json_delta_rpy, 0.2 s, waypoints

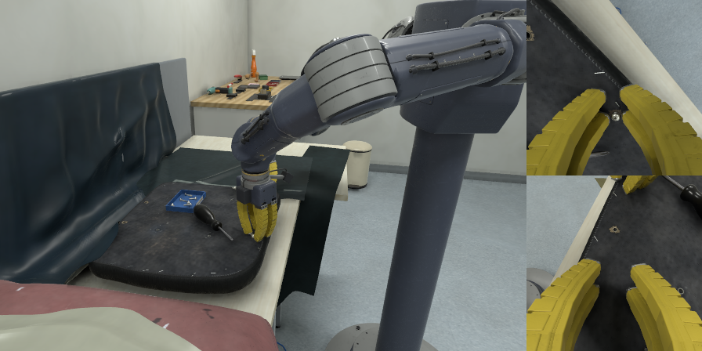R 521 3 95, 1 77 -64, 100 1 2, 31. L 534 196 80, -4 -3 -100, -64 77 0, 14. Camera 548 957 563, -3 -92 -39, -100 3 1

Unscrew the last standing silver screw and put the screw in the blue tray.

{"right": {"position": {"x": -0.3, "y": 0.0, "z": -5.8}, "rotation": {"roll": -0.1, "pitch": 0.6, "yaw": -0.1}, "grip": 0.27}, "left": {"position": {"x": -3.8, "y": 6.1, "z": -3.0}, "rotation": {"roll": -0.1, "pitch": 0.5, "yaw": -28.5}, "grip": 0.12}}
